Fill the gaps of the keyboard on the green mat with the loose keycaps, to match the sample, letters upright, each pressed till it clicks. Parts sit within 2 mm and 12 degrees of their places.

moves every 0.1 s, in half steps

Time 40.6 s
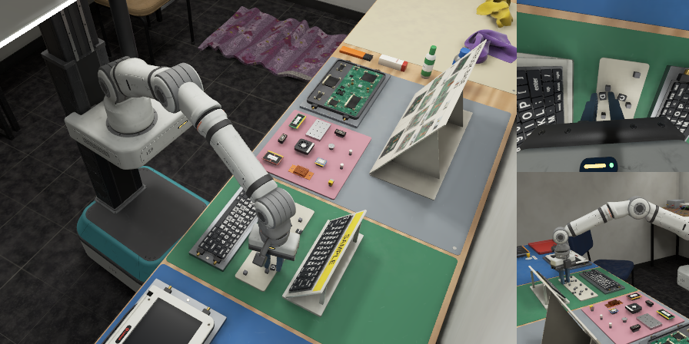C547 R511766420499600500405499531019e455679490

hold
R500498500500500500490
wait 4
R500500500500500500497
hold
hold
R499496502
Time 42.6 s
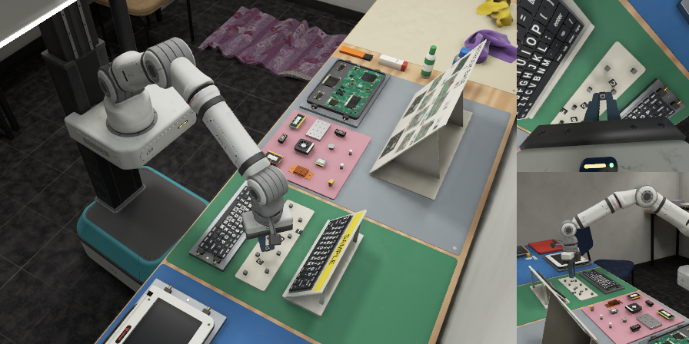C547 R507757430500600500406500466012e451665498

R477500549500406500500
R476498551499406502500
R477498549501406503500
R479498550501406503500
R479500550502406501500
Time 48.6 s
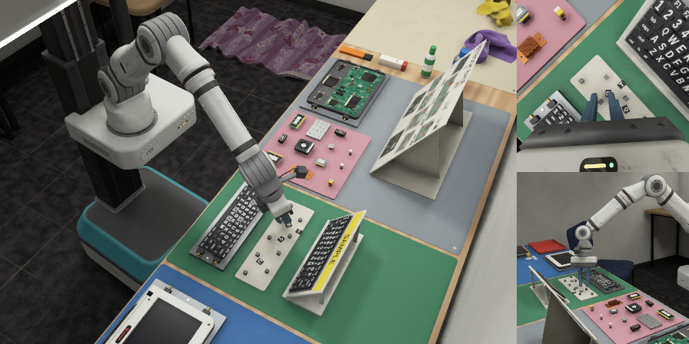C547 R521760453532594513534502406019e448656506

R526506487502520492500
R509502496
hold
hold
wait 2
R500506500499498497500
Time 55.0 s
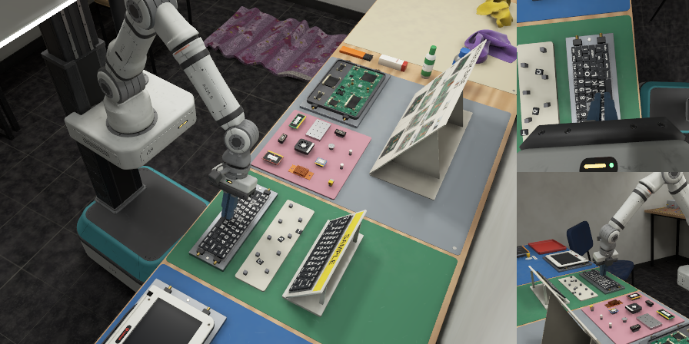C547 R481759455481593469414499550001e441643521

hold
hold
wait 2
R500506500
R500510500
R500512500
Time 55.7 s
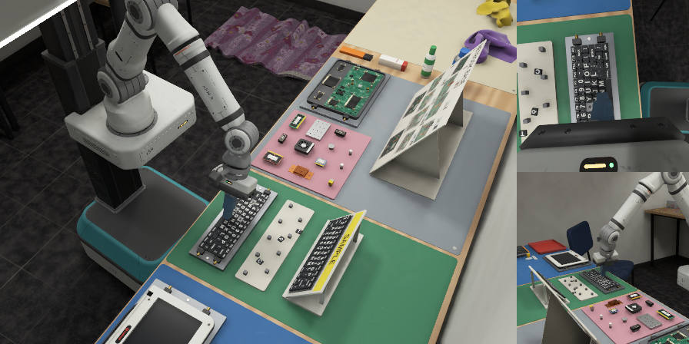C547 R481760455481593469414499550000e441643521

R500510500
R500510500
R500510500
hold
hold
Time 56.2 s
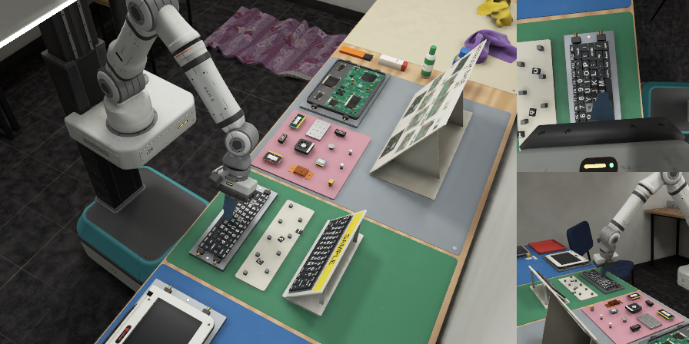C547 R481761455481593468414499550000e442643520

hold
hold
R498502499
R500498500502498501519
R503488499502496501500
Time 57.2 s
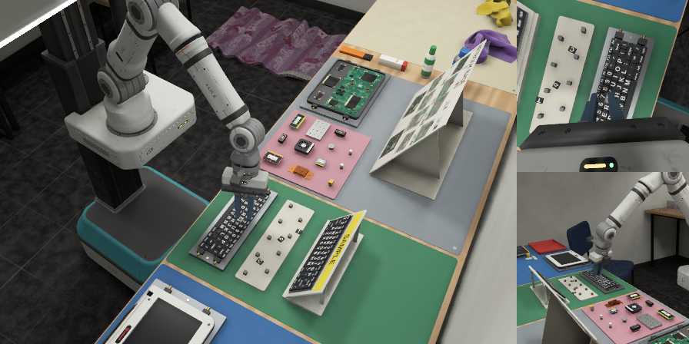C547 R495757452496595468400499508019e442643521

R609504481504400500500
R611510482501398498500
R608512482497398496500
R604512482494402494500
R589510483494418494500
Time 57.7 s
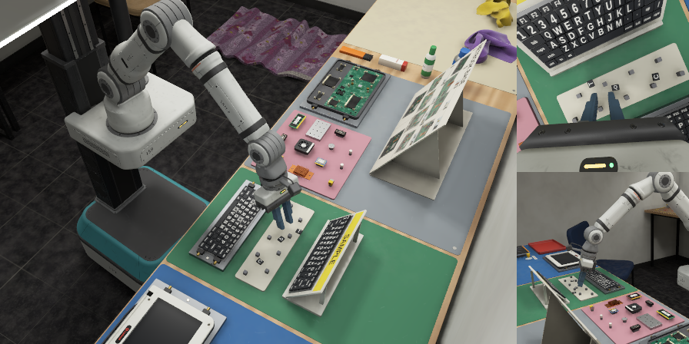C547 R522760447523594477429500430019e449651514

R570508486495436493500
R543504492497458494500
R523504497497476496500
hold
hold
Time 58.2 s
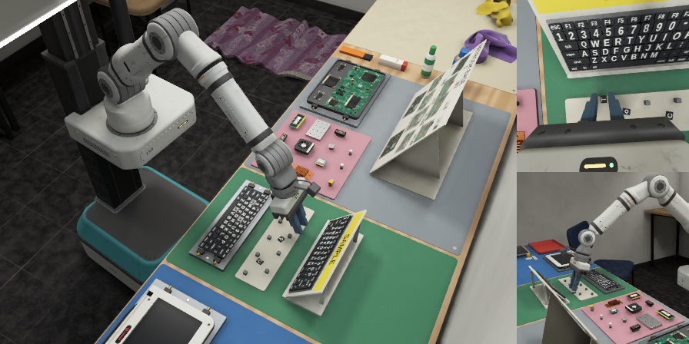C547 R530761446531593482450500414019e453656510

hold
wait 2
R500506500501500498500
R500514500501498498500
R498520499
R500516500
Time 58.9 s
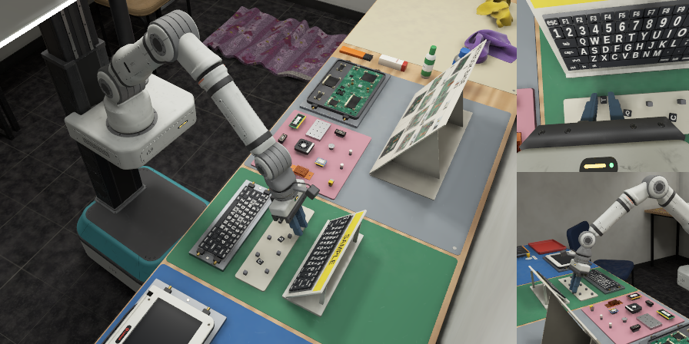C547 R530763446532593482450501413019e453657509

R500508500
hold
hold
R500500500500500500490
hold
hold
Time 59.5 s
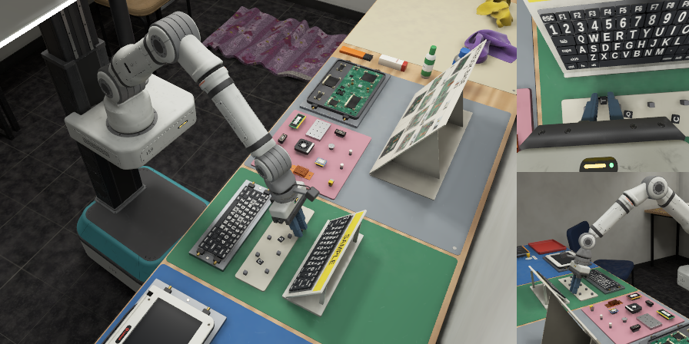C547 R530765446532593482450501413018e454658509

hold
hold
R500500500500500500497
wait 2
R499494502
R498488499
R498478499
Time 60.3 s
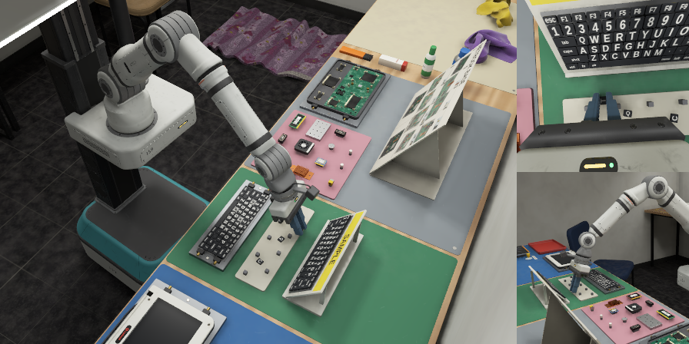C547 R530763446532593482450501413012e453657509

R498472499500502500500
R489468503500512500500
R476472505503526504500
R453480510504550505500
R436488512506572506500
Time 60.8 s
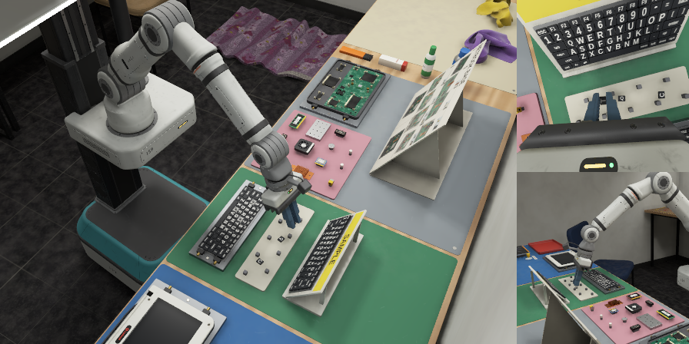C547 R523757447525594477431501428012e450652513

R422496516506586506500
R420500517504590505500
R418506516501592503500
R417508518500594500500
R418512516497592501500
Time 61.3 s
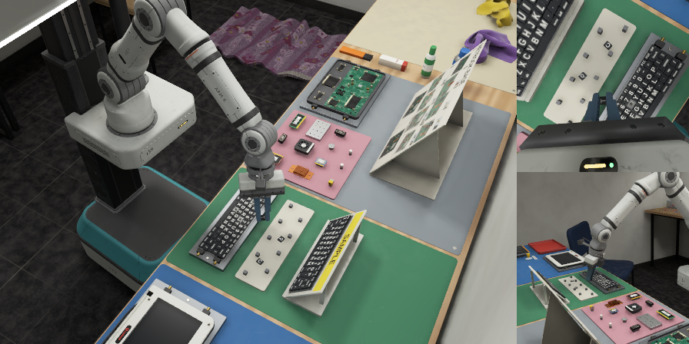C547 R503758451501595469400500499012e446646519

R422510514495588502500
R433510513494576503500
R448508512494560503500
R467506507496538503500
R482502504497520501500
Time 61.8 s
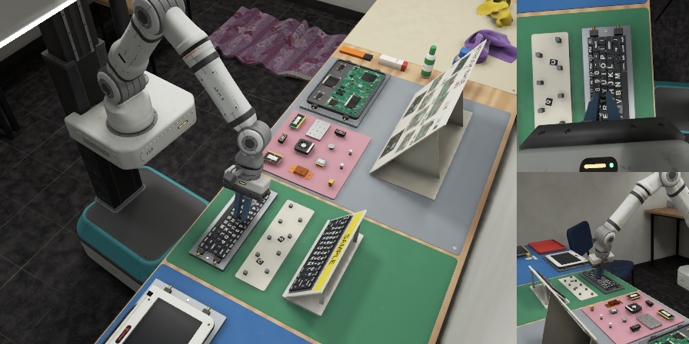C547 R489760454482593469413499549012e445645520

R493500501499508502500
R499500502
hold
hold
hold
R500504500
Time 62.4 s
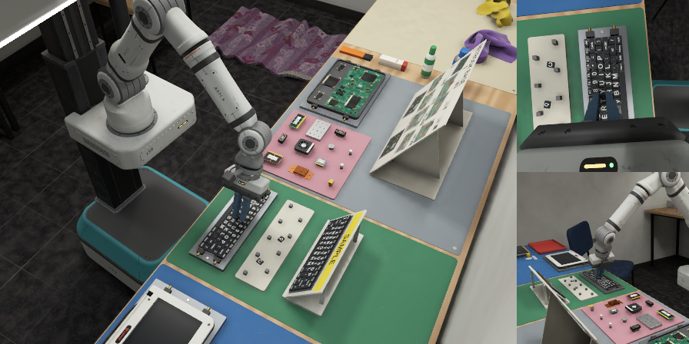C547 R489760454480593469414499550012e445646520

R502508501
R502508501
R502506501
R500504500
R500502500500500500505
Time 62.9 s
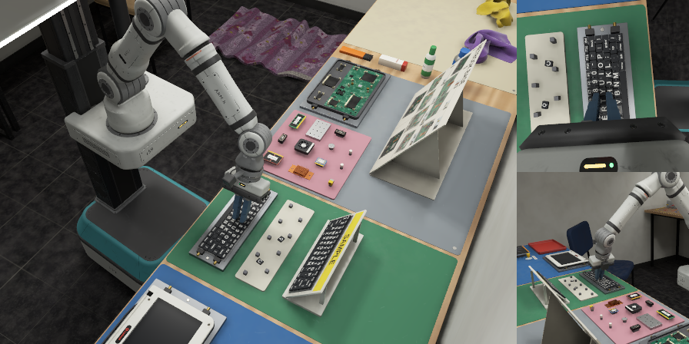C547 R489761454480593469414499550012e446646519

hold
hold
hold
hold
R499494497
R497486496500500500483
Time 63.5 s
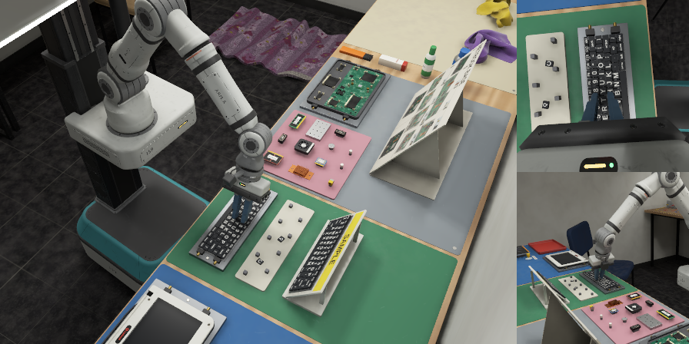C547 R489761454480593469414499550017e446646519

R497486496
hold
hold
hold
hold
R500506500
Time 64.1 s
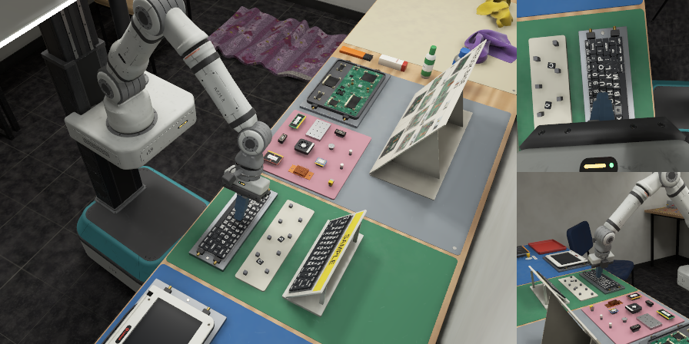C547 R489759453480593469414499550000e445646520

R500512500
R500514500
R500510500
R499510502
R500512500
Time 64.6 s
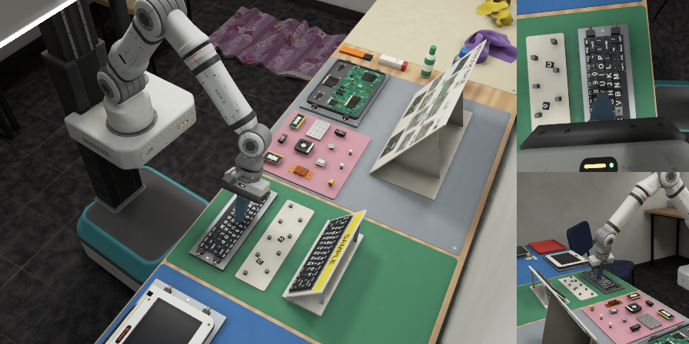C547 R489761453481593468414499550000e446646519

hold
R500510500
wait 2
R500506500
R500500500500500500517
R503490499
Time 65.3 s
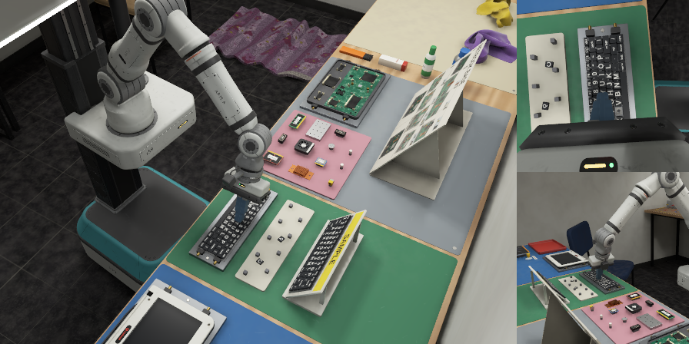C547 R489761453480593468414499550000e446646519

R510480494500502500500
R535476483501508498500
R561484468501514498500
R586496456500520500500
R596508450500524500500
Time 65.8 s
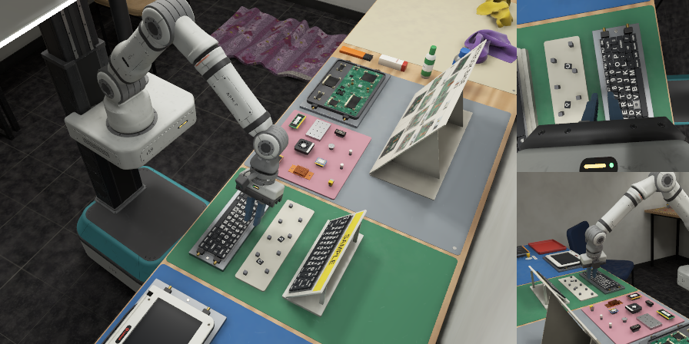C547 R500758448478593471418499558017e452652516

R589514456500522500500
R569516463500518500500
R542510478498510499500
R522506489498506499500
R508502498
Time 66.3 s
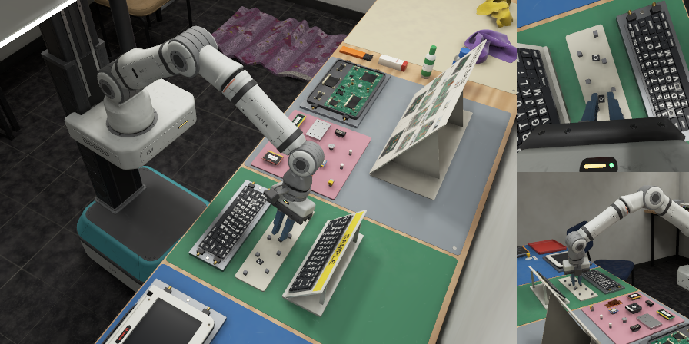C547 R515761440474593474427499568017e464667509

R503500499
hold
hold
hold
R498508499500498500500
R497514496
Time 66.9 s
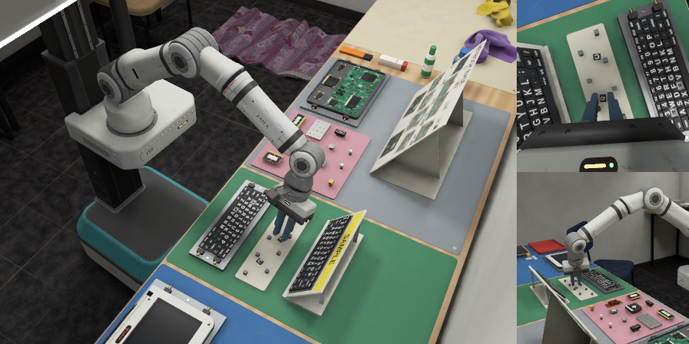C547 R515762440474593473427499568017e464668508

R497518496500498500500
R499516497
hold
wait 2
R499500502500500500492
hold
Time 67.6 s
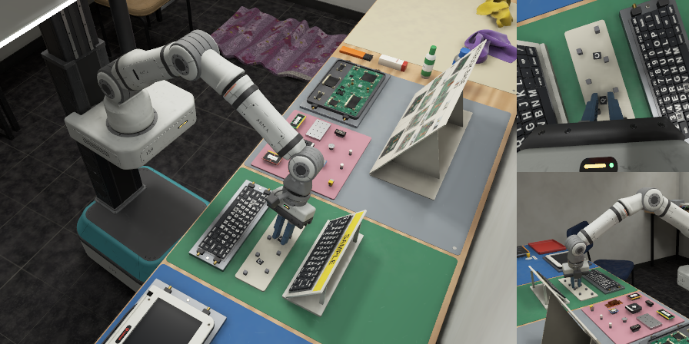C547 R515765439474593473426499568017e464669508

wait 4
R500498500500500500497
hold
hold
R500500500
hold
hold
R500494500
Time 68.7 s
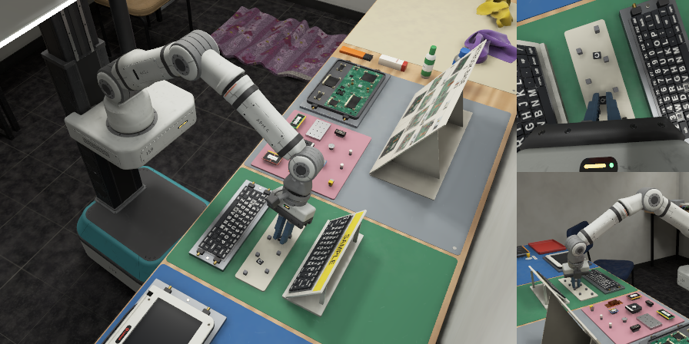C547 R515764439474593473426499568012e464669508

R500490500
R500478500
R498472503
R492468514500496500500
R482474529500494500500
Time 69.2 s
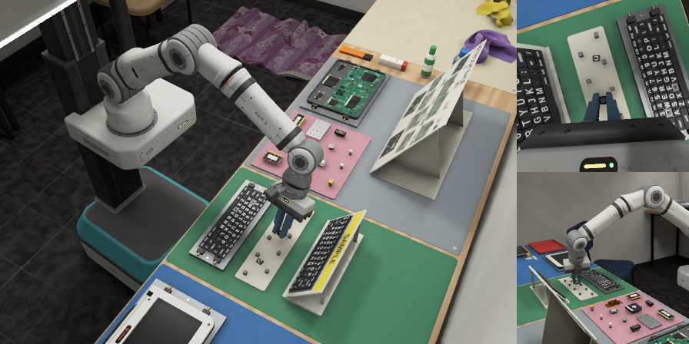C547 R514759441475593473425499567012e463666509

R467480555500488500500
R452490578500484500500
R443502594500480500500
R442510596500480500500
R452514583502482501500
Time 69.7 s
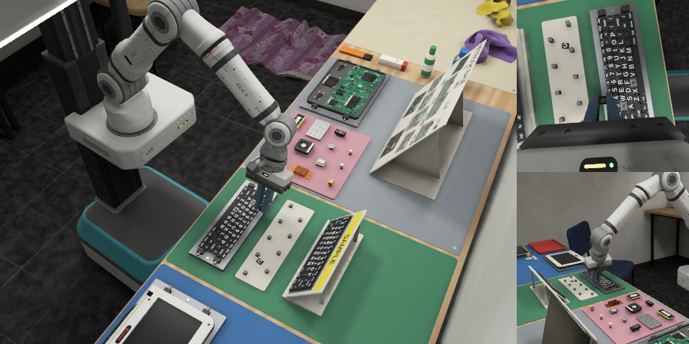C547 R502758461479593469416500554012e453650522

R462512564502486501500
R476508539502492501500
R487504520500496500500
hold
hold
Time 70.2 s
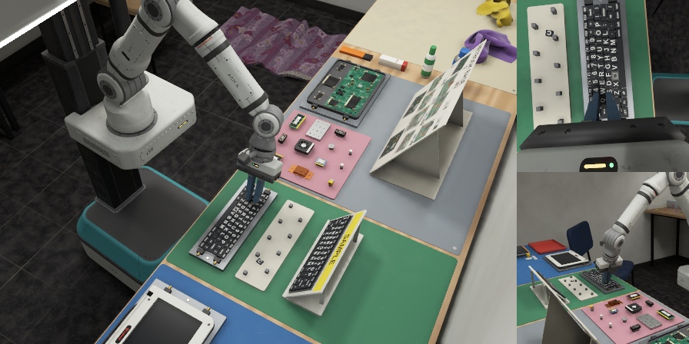C547 R498760469481593468413499550012e449644527

hold
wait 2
R500504500
R500506500502502501500
R499508502
R500506500
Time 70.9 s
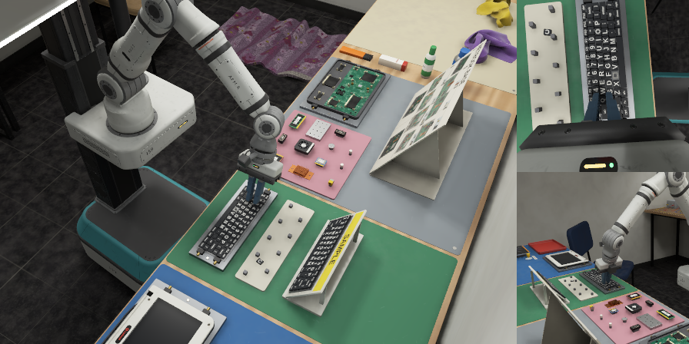C547 R498760469480593469414499550012e449645526

hold
R500502500498500499505
hold
R499500502500500500500
hold
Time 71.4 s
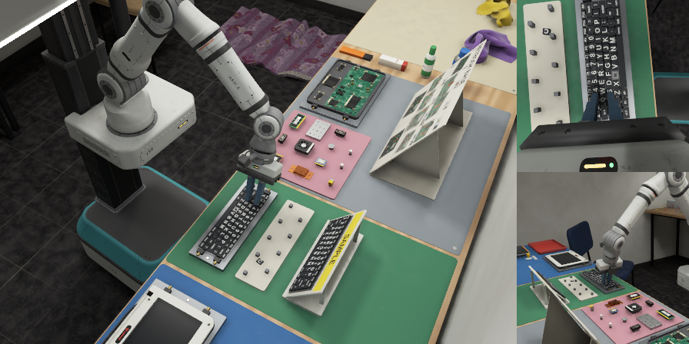C547 R498761469481593468414499550017e450645526

hold
R499492497
R498486495500500500483
R498486495
hold
